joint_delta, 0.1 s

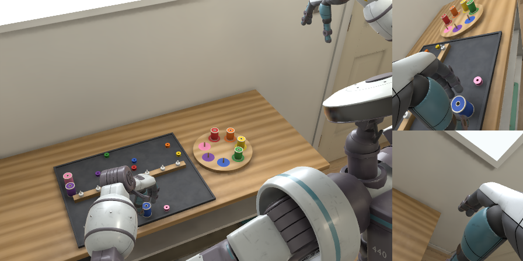R joints 103 63 -46 106 -112 99 -140, 695 -401 531, 0 0 -100, 99 -14 0, 119, tips 21 -14 152, 30 130 154, 6 130 155. L joints 39 59 -25 107 78 -62 -30, 625 336 60, 0 1 -100, -60 80 1, 45, tips 21 -26 153, 33 -91 154, 9 -91 155. Torso joints 494. Camera -356 694 1272, 66 -38 -64, -49 -87 1

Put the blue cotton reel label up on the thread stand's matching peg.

Rt500500500 L496496497495496506495486t500492500i500508500m500509500
